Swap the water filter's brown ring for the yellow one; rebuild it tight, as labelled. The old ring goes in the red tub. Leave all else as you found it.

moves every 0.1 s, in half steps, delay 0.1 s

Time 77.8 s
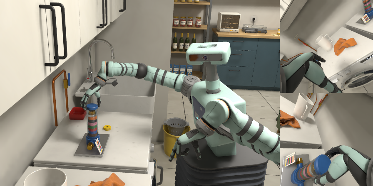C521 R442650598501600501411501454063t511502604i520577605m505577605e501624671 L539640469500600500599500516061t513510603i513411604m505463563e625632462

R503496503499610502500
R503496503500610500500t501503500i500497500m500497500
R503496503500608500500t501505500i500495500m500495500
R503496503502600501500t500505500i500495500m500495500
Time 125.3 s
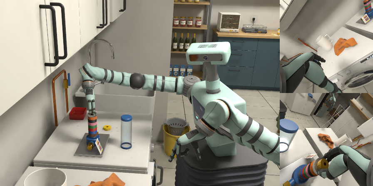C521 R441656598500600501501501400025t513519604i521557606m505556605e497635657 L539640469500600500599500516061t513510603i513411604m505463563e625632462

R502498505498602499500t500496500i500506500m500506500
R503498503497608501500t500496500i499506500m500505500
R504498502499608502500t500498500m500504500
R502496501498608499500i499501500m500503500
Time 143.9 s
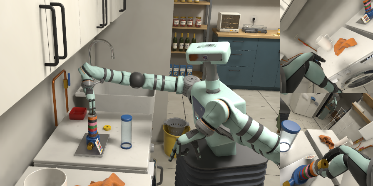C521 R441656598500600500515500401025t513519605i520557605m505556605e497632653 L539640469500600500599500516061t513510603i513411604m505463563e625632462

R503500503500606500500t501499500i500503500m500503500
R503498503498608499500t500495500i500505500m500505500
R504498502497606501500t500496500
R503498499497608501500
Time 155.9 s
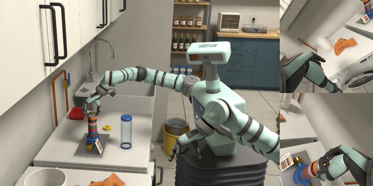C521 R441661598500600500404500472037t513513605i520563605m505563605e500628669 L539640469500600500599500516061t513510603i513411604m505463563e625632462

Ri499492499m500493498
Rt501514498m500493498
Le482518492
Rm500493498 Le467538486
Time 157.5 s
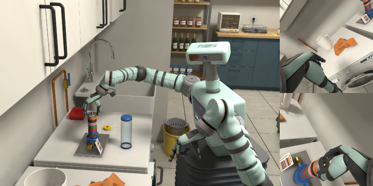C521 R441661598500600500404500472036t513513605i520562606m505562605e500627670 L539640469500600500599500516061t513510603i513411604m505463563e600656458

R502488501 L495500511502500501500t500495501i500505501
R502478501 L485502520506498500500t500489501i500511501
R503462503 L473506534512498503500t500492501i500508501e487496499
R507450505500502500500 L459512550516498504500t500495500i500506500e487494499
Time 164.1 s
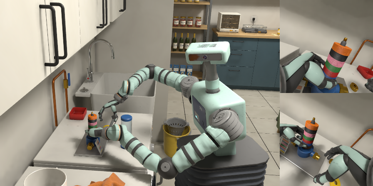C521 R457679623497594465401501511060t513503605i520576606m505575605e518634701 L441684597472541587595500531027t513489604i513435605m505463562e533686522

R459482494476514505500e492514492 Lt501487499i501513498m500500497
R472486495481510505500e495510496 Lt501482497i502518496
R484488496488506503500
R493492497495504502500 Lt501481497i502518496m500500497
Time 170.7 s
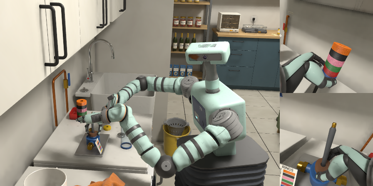C521 R441687599488585448403500523040t512511605i520562605m505564605e505647683 L436650562441541570576500565025t513487604i513437606m505462552e529675510

Rt501514498m500493498 Lt501482497i502519495
Rt501514498i499492499m500491498
Ri499491498
hold
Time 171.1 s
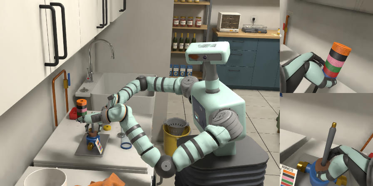C521 R441687599488585448403500523038t513513604i520563606m506564605e505647683 L436650562441541570576500565025t513487604i513437605m505462552e529675510

hold
R503484499
R503470499
R503446499
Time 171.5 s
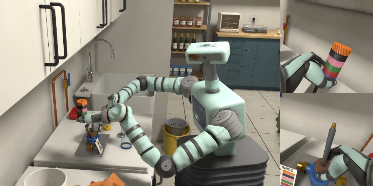C521 R441686599488585448403500523037t513512604i520562605m506562605e505645683 L436650562441541570576500565025t512487604i513437605m505462552e529675510

R503428499t501510499i499495499m499494499
R503416499
R503412499
R503414499e499452493
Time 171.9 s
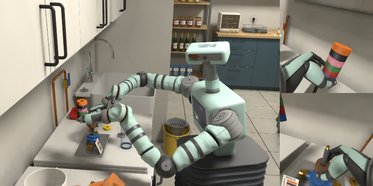C521 R441670599488585448403500523038t513512605i520562605m505562606e505637683 L436650562441541570576500565025t512487604i513437605m505462552e529675510

R502416501
R501420507500502500500
R495432517500504500500
R484454539500510500500
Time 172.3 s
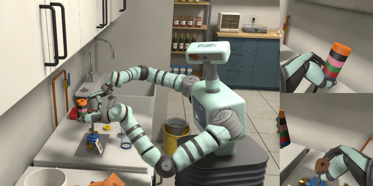C521 R441655599488585448403500523038t513512605i520562605m505562606e505629682 L436650562441541570576500565025t512487604i513437605m505462552e529675510

R474476561500514500500
R470498576500518500500
R468514582500520500500
R466526581500520500500
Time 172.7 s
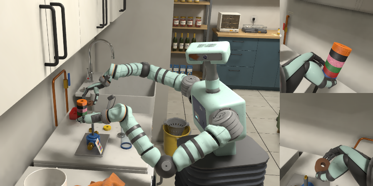C521 R435650614482585450406501535038t513512605i520562605m505562606e509627689 L436650562441541570576500565025t512487604i513437605m505462552e529675510

R466534581500518500500
R467536579501518503500
R467536579501520503500
R467536579500520500500
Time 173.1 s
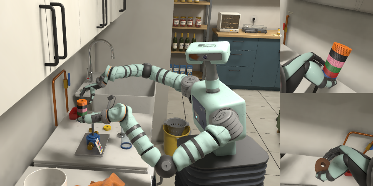C521 R427657630476584452411501546038t513512605i520562605m505562606e512630693 L436650562441541570576500565025t512487604i513437605m505462552e529675510

R467536577500520500500t500512498i500494499
R467538579500520500500t500511498i500495499
R467538579500520500500e501514503
R467534577502518501500
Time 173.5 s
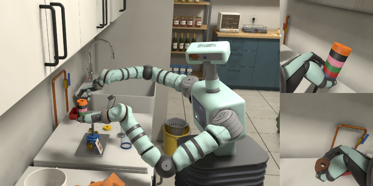C521 R418667650469584456420501560037t513512604i520562605m505562606e514634697 L436650562441541569576500565025t512487604i513437605m505462552e529675510

R469532574502518501500t500513498i499494499m500494498
R468534576502520501500t500514498i499493499m500493498
R467536577502520501500t501515498
R469534574499518502500
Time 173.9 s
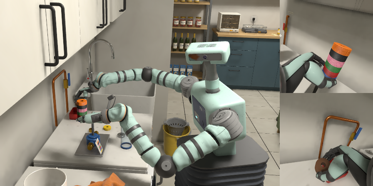C521 R411675666464585461428501570037t512512604i520562605m505562605e514637696 L436650562441541569576500565025t512487604i513437605m505462552e529675510

R471530568499516502500
R479522550502514501500
R488512529502510501500
R497502512t501513499i499494499m500494498
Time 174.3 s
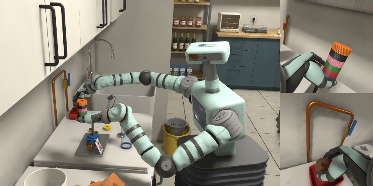C521 R404682681459585466437501578037t512512604i520562605m505562605e511642693 L436650562441541569576500565025t512487604i513437605m505462552e529675510

Rt501510499i499495499m500495498
R503496497
R503496497t501511499
hold
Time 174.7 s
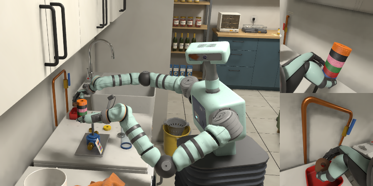C521 R403683683458584467439501579038t512512604i520562605m505562605e511643692 L436650562441541569576500565025t512487604i513437605m505462552e529675510

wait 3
R505494498
hold
R503494497
hold
hold
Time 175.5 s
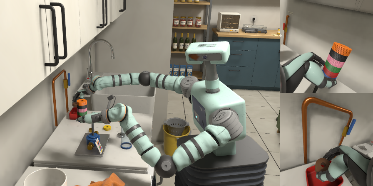C521 R403683683458584467439501579038t512512605i520562605m505562605e511642693 L436650562441541569576500565025t512487604i513437605m505462552e529675510

R505502498500498500500
R508512497
R508524497500496500500
R508534497500494500500
R508540497
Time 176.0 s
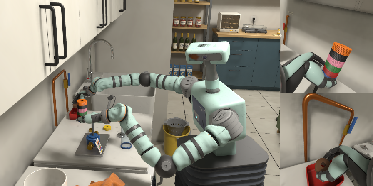C521 R404686682459585466437501578038t512512605i520562605m505562605e511644693 L436650562441541569576500565025t512487604i513437605m505462552e529675510

R508542497500498500500
R505536498e494516489
R505532498e494514489
R503520497e494512489
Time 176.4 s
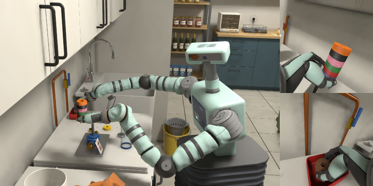C521 R405697682460585465435501576038t512512605i520562605m505562605e511648692 L436650562441541569576500565025t512487604i513437605m505462552e529676510

R503510499t500508499i500496499m500496499
R503502499t500503500i500499500m500499500
R505500498t500499500i500501500m500501500
Rt500499500i500501500m500501500
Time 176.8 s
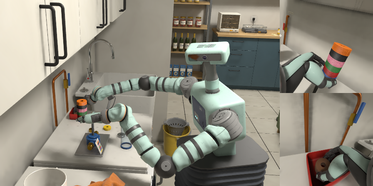C521 R405700682460585465435501576039t512511605i520562605m505563605e511650692 L436650562441541569576500565025t512487604i513437605m505462552e529676510

Rt500498500i500502500m500502500
Rt500498500i500503500m500502500
Rt500495500i500507500m500507500
Rt500496500i500508500m500507500
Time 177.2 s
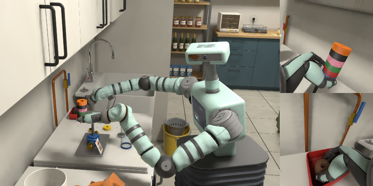C521 R405700682460585465435501576043t512509605i520564605m505565605e511650692 L436650562441541569576500565025t512487604i513437605m505462552e529676510

Rt500498500
R503492499
R503484499t501501500
R505472498
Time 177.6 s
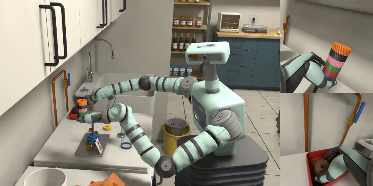C521 R405700682460585465435501576053t512506605i520572605m505571605e511649692 L436650562441541569576500565025t512487604i513437605m505462552e529676510

R505450498
R505434498
R511432494500496500500
R521440485500492500500t500497500i500503500m500503500
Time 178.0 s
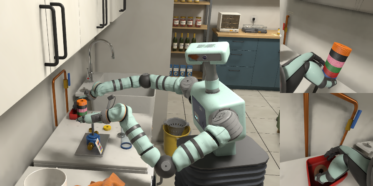C521 R405691682460584465436501576052t513507605i520572605m505571605e512645694 L436650562441541570576500565025t512487604i513437605m505462552e529676510

R541462474499484502500t500496500i500504500m500505500
R563484459499476502500
R580500449500470500500i500502500
R589508444501466498500
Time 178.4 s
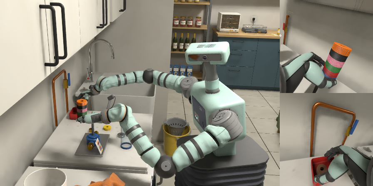C521 R415683675464584460425500566060t513503605i520576605m505576605e521639704 L436650562441541570576500565025t512487604i513437605m505462552e529676510

R591512443501464498500t500499500
R589512442498464499500e538480529
R587514443498464499500
R589514444501466498500
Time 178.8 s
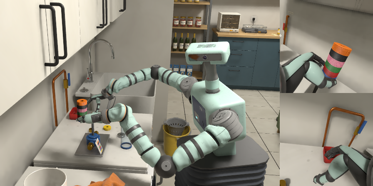C521 R432686664474585453412500548061t513502605i520576605m505576605e528636710 L436650562441541570576500565025t512487604i513437605m505462552e529676510

R586514445501466498500
R580510449498468499500
R562508461498476499500
R539504473499484497500
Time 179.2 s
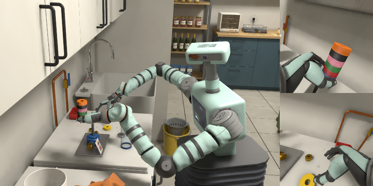C521 R450689653486585449403500525061t513502605i520576605m505576605e536633715 L436650562441541570576500565025t512487604i513437605m505462552e529675510

R521502487
R509498495500496500500
hold
hold
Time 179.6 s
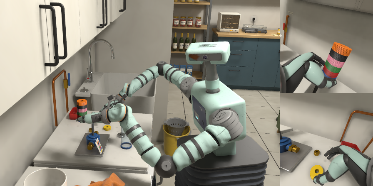C521 R455690649491585448402500518061t513502605i520576605m505576605e537632715 L436650562441541570576500565025t512487604i513437605m505462552e529675510

hold
hold
R501498498
hold
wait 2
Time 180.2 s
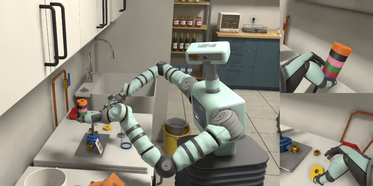C521 R455690649491585447402500518061t513502605i520576605m505576605e537632715 L436650562441541569576500565025t512487604i513437605m505462552e529675510

R502506496
R501516492t500505500i500498500m500497500
R501526487t500502500m500498500
R500536485t500502500
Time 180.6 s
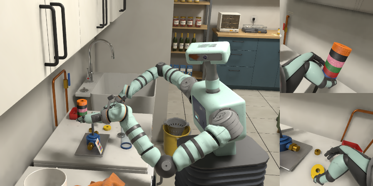C521 R455694648491585447402500518057t513505605i520575605m505574605e535635715 L436650562441541569576500565025t512487604i513437605m505462552e529675510

R499538487t500507500i500495500m500496500
R502532490t500502500i500499500m500499500
R503522493t500499500
R502512494
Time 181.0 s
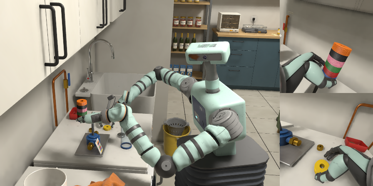C521 R455702646491585447402500518053t513507605i520573605m505573605e533641713 L436650562441541569576500565025t512487604i513437605m505462552e529675510

R502504496
hold
R503500497
Rt500502500i500497500m500498501
Rt500504500i500495500m500495501
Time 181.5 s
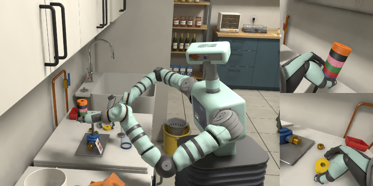C521 R454702646490585448402500518055t513505605i520573605m505573605e533642713 L436650562441541570576500565025t512487604i513437605m505462552e529675510

Ri500495500
Rt500504500i500495500m500495500
Rt500504500i500495500m500495500
Rt500504500i500495500m500495500
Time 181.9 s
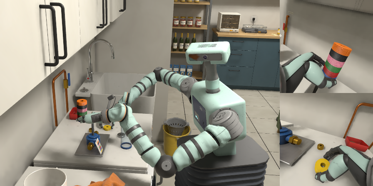C521 R454702646490585448402500518046t513510605i520567605m506570605e533642713 L436650562441541569576500565025t512487604i513437605m505462552e529675510

Rt500504500i500495500m499495500
Rt500504500i500495500m499495500
Rt500499500i499500500m499495500
Ri500501500m499495500
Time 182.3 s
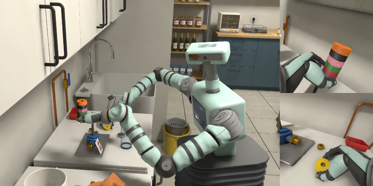C521 R454702645490585448402500518041t513512605i520563606m506567605e533642713 L436650562441541569576500565025t512487604i513437605m505462552e529675510

Rm499495500
Rm499495500
Rm500495500
Rt500502500i500498500m500499500
Rt500507499i499496499m499497499
Rt501513498i499494499m499495498
Rt501515498i499493499m499493498
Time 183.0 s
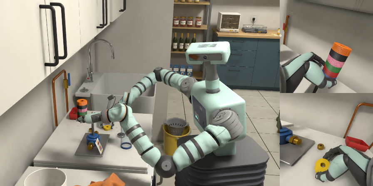C521 R454702645490585448402500518039t513512605i520563605m506564605e533642713 L436650562441541569576500565025t512487604i513437605m505462552e529675510

Rt501513498
Rt501513498i499492499m499492499
hold
hold
R504490500
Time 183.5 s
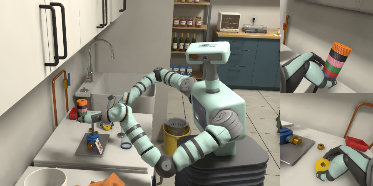C521 R454702645490585447402500518038t513513604i520563605m506564605e533642713 L436650562441541569576500565025t512487604i513437605m505462552e529675510

R503476499
R502452494t500512499i500493499
R502432490t500510499i500495499m500495499
R498424480500496500500
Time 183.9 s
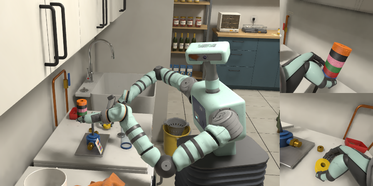C521 R454698645491585447402500518038t513512604i520562605m505563605e533639714 L436650562441541569576500565025t512487604i513437605m505462552e529675510

R493420465500492500500
R488420451500490500500
R485420442500490500500e460486470
R484420439500490500500e459482468
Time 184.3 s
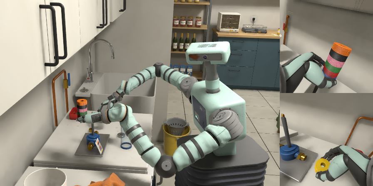C521 R452679637494585447401500512038t513512605i520562605m505563605e528632710 L436650562441541569576500565025t512487604i513437605m505462552e529675510

R486420440500488500500t500513498i500494499m500494498
R486420440499488502500t500511498i500495499m500495498
R486422440499488502500t500513498i499494499m500494498
R484426439500488500500t500511499i499495499m500495499
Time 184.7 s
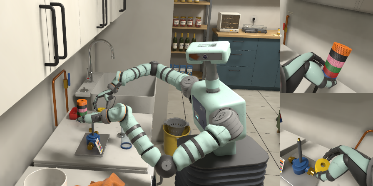C521 R449664625498585447400500504038t512512604i520562605m505563605e522629704 L436650562441541569576500565025t512487604i513437605m505462552e529675510

R485432437500488500500
R485454437499490502500t501510499
R485476437499490502500
R486494440500488500500
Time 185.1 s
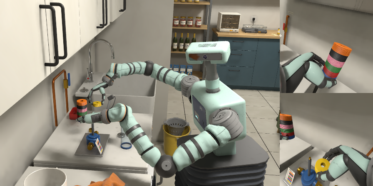C521 R445651612503585447400500495038t512512605i520562605m505563605e513627694 L436650562441541569576500565025t512487604i513437605m505462552e529675510

R486504444500490500500
R492504458499492502500
R496502472
hold
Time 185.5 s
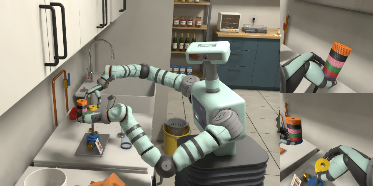C521 R441652599508585448401501487038t512512605i520562605m505563605e506629684 L436650562441541569576500565025t512487604i513437605m505462552e529675510

R503496497
R503496499
hold
hold
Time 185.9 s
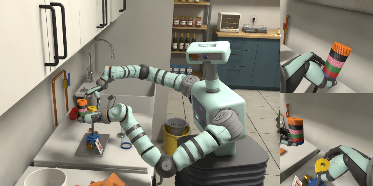C521 R441652599507585447401500487038t512512605i520562605m505563605e506629684 L436650562441541570576500565025t512487604i513437605m505462552e529675510

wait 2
R502500501
R502506501
R503514499 Lt500481497
R503520499
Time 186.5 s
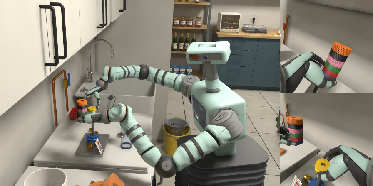C521 R441653599507585447401500487038t512512605i520562605m505563605e506630684 L436650562441541570576500565025t512487604i513437605m505462552e529675510

R502524501
R504530500
R504536500 Lt503481497
R503552499
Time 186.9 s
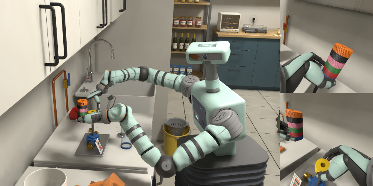C521 R441659599507585447401500487038t512512605i520562605m505563605e506633684 L436650562441541570576500565025t510487604i513437605m505462552e529675510

R503564499500498500500
R502572501
R502574501
R503568499
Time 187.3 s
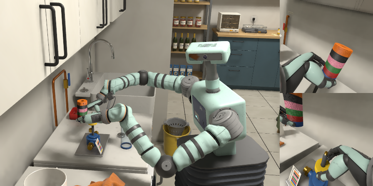C521 R441673599508585447401500486038t512512605i520562605m505563605e506640685 L436650562441541570576500565025t511487605i513437605m505462552e529675510

R503556499
R504536500
R504518500t501508499i499496499m500497499
R503506499t500503500i500499500m500499500
